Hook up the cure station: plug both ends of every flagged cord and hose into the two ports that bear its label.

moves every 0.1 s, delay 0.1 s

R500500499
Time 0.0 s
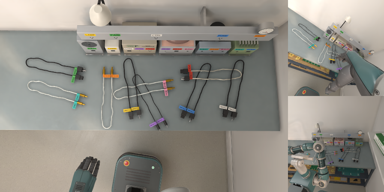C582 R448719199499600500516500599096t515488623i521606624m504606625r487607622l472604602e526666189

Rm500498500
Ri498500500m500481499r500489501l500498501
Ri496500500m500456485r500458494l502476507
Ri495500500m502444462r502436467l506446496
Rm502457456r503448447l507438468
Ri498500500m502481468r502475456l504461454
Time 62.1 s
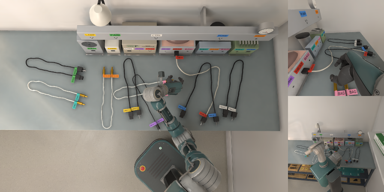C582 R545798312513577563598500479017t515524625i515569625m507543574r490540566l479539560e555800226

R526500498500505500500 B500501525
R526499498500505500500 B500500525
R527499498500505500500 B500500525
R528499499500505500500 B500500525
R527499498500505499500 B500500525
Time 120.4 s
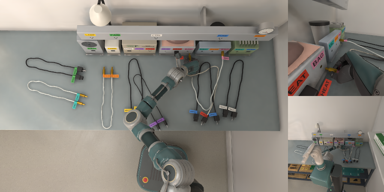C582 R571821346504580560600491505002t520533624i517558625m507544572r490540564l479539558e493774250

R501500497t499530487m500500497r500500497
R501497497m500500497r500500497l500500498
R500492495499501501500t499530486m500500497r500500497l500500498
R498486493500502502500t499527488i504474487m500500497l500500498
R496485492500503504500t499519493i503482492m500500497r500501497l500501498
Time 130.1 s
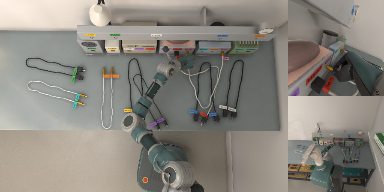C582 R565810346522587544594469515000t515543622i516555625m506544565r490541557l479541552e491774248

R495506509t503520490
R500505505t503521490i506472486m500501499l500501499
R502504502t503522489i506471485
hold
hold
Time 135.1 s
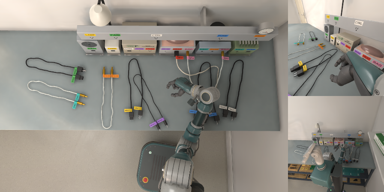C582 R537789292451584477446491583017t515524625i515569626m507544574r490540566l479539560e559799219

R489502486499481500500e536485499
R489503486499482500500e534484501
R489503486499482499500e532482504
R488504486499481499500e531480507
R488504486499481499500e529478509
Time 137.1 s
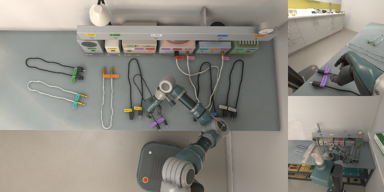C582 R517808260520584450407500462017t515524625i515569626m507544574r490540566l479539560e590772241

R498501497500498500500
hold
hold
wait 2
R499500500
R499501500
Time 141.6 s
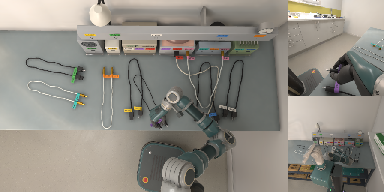C582 R523809247512584447407491465004t517531624i518556626m507544563r490541556l478541551e597772228

hold
Rt502515495
R500497502500503500500
R501492507500509500500
R502488511500514500500
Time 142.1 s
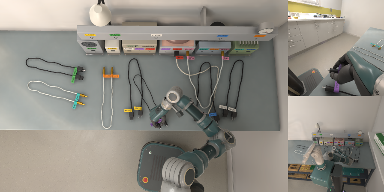C582 R523809248511584447406491466005t518531624i517556626m507545562r490543556l478542551e597772228

R503486513500517500500t502515495
R503487514500519500500
R504488514500520500500
R503490514500519500500
R503491514500519500500t502514496e500504485
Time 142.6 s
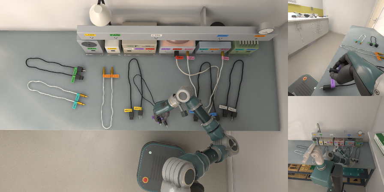C582 R525802255494584446400491497005t519531624i517557626m507545562r490543556l478542551e601771220

R503492514500519500500e493513482
R503492514500519500500e491514482
R502493513500519500500
R502493513500519500500
R503494514500519500500
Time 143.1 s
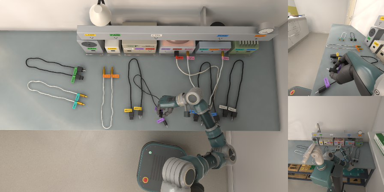C582 R526797263475584451406491532005t520531624i517556626m507545562r490543556l478542551e599776211

R503494514500519500500
R502494513500519500500
R502495513500519500500
R502495513501519500500t502515495
R502496513501519500500
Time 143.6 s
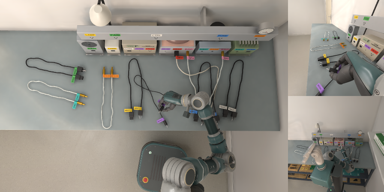C582 R527794272459584463423491563005t520531624i517556626m507545562r490543556l478542551e599777203

R502496512500519500500
R502497513500519500500
R502497513500519500500
R501497513500519500500
R501498512501519499500
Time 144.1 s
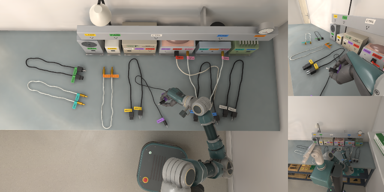C582 R529792280449583479450491586004t522531624i517556626m507545562r490543556l478542551e596779197

R501499512501520499500e496503494
R501499513500520500500e505495497
R501498513500519500500e506494499
R501499512500519500500e501499501
R500500512500519500500e497504502
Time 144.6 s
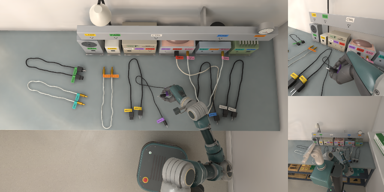C582 R530792288445584499484491598004t522532624i517556626m507545562r490543556l478542551e596779194

R500500513501519500500e488512503
R500500513501519500500t499514496
R500501512500519500500
R500502512500519500500
R501502513500520500500
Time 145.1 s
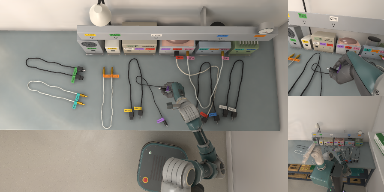C582 R530792296448583518519490598004t522532624i517556626m507545562r490543556l478542551e588786195

R501503513500520500500
R500503513500519499500t499517495i502483493
R500503513500519499500t499515495i502485493
R500503514501519499500t499517495i502483493
R499504513501519499500t499515495i502485494
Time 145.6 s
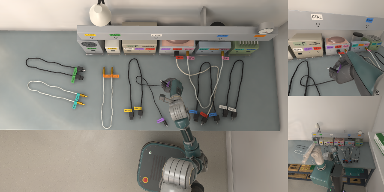C582 R531794304458583535552491585004t522532624i517556626m507545562r490543556l478542551e570797199

R500504513500519500500t498513496i501486495e467511516
R500504513500520500500e469508517
R500505514500520500500
R500505514500519499500
R500506514500519499500
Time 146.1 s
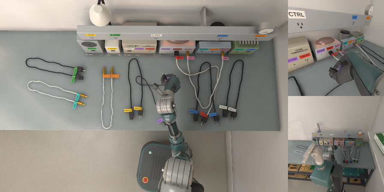C582 R532796313473583549579490561004t522532624i516557626m507545562r490543556l478542551e552802207

R500506514500519500500
R499507514500519500500
R500507514501519500500e475498521
R500507514501519500500e477496522
R500508514500519500500e476494523
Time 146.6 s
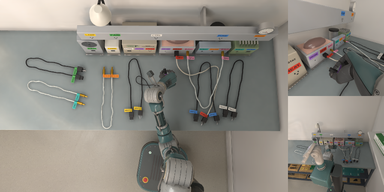C582 R532800321492583555595490529004t522532624i516557626m507545562r490543556l478542551e536803217

R500509514500519500500
R500511514500519500500e470491522
R500513519500518500500t497513496e471488526
R500515528500517500500
R501515532500512500500
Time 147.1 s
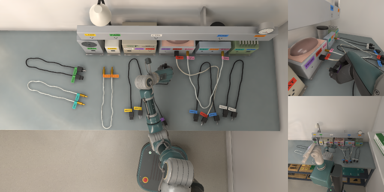C582 R533806330511583555599490495004t522532624i516557626m507545562r490543556l478542551e522799229

R501511530500505500500t498514495i503484493
R501506520500501500500t499518494i504481492
R501501508t499521492i504478490
Rt499520493i503480491
Rt499513496i498485494
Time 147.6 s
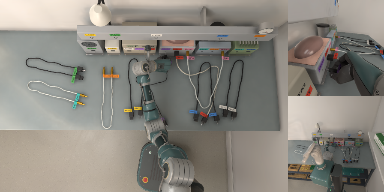C582 R533811343518583553598489483004t520532624i520556626m507545562r490543556l478542551e517792241

Ri501486495
Rt500514496
hold
R502499499
hold
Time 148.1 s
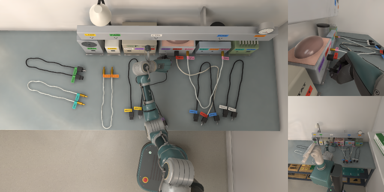C582 R533811343518583553598490484004t520531624i516556626m507545562r490543556l478542551e517792241

hold
hold
R498498501500499500500
R496497504500497500500
R497498503
R499499500
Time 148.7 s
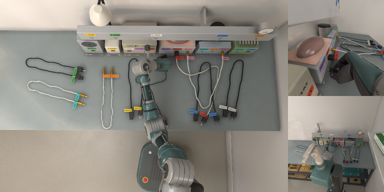C582 R533810344517583553598489486004t520532624i516557626m507545562r490543556l478542551e517792242

hold
hold
R501500500
R501501502
R501500502
R501500502
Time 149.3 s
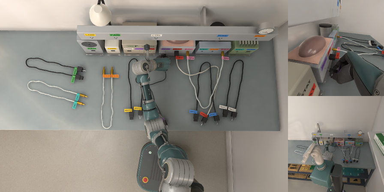C582 R532811345516583553598489486004t520532624i516557626m507545562r490543556l478542551e517791242

R501499502
R501499501
R501499501501499500500
R502500501
hold
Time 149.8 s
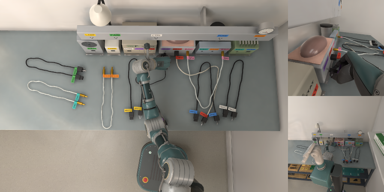C582 R532811347516583554599490487004t520532624i516557626m507545562r490543556l478542551e518791243

hold
hold
R502499500501498500500
R503499500502497500500
hold
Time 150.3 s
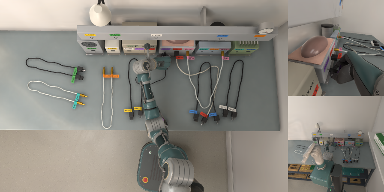C582 R533811347515582555599490489004t520531624i516556626m507545562r490543556l478542551e518791243

R502499499501499500500
hold
hold
R502500500500499500500
R502500501501498500500
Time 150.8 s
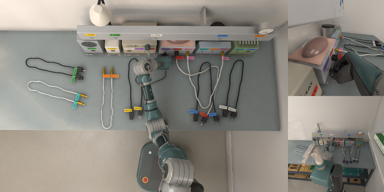C582 R533811347514582556599490490004t519531624i516556626m507545562r490543556l478542551e519792242

R502500502t502516495i503485494
R501500502t503519493i504482492
R500500503t503522491i504479490
R499500504t503525490i503476488
R499499504t503527489i502472485
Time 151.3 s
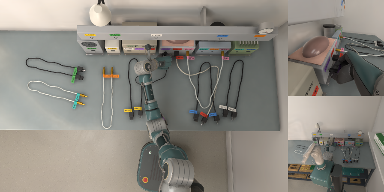C582 R533811348513581557599490492003t520532624i519557626m507545562r490543556l478542551e520792242

R499499503t504529487i505470484
hold
hold
hold
R502499501
R503499500t503522491i505477489
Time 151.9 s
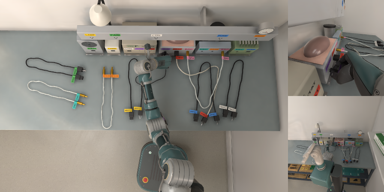C582 R533811349513581557599490492002t520533624i516556625m507545562r490543556l478542551e519792243

Rt501508498i501492497
R502499500t500499500i500501500
Ri500502500
Rt501499500i500502500
Rt501499500i500502500
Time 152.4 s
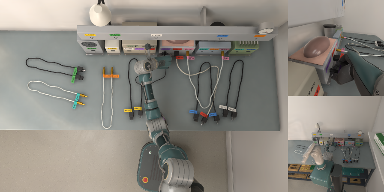C582 R533811349513581557599490492006t519530624i516558625m507545562r490543556l478542551e520792243

Rt500495500i499507500m500500502r500499501l500499501
Rt498491500i499510500r500499502
Rt496492500m500499507r500498506l501498505
Rt497498500m500497506r500499504l501499504
R500499498500499499500t498501500m499499507l501498504
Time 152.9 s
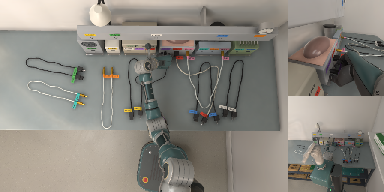C582 R534811349513581557599490492018t518523624i515567625m507545565r490542558l478540553e520792243

R500499498497497494500t499502500m499501504r500498503l500500504
R499499499495496489500m500501504r500498503l500500504
R498499499494495486500t499501500m500500502r500499503
R498499499494494485500m500500502r500500502
R498499499494494484500
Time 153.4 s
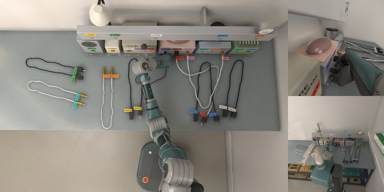C582 R533811349522582553597476498018t515524624i515569625m506544573r490539564l478539559e521792244

R498499498495495484500r500501502
R498500494496496484500
R498500489496496484500t500502500i500497500
R498500486497496485500t500504499i500496499
R498500486498497487500t501514497i502486497m500500498r500500498l501500498
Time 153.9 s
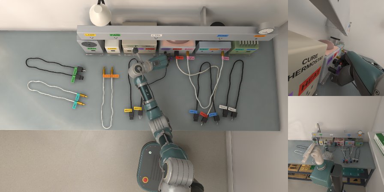C582 R532811347541577548585448510017t515525624i515569625m506544574r490540566l478539559e524792243

R499500491499498492500t500501500i500498500m500500501r499500500l501500500
R500500496t501509498i501491498m500500499r500500499l500500499
Rt500494502i499506502m500500502r500500501l500500501
Rt500496501m500500501
hold
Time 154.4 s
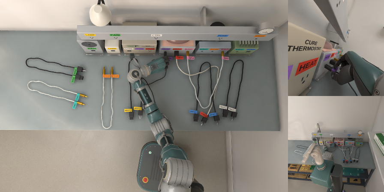C582 R532811343549573548577438514003t516533623i516560624m506544573r490540565l479539559e526794241

R500501499
R500502499500501501500t500503501i500496500
R500501499t500505501i500494500
Ri500493500
Rt500506500i501493500
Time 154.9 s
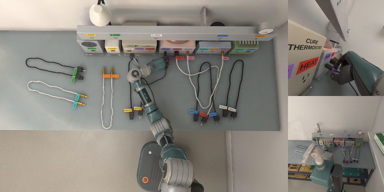C582 R532812343549573547578439514008t515530625i515563626m506544574r490540566l479539559e526794241

Rt500507499i501493499
Rt499507499i500499499
Rt499502499i500497499
Rt501512496i503485495m500500498r500500499l500500499
Rt503522491i505473489m500500497r500500497l500500497
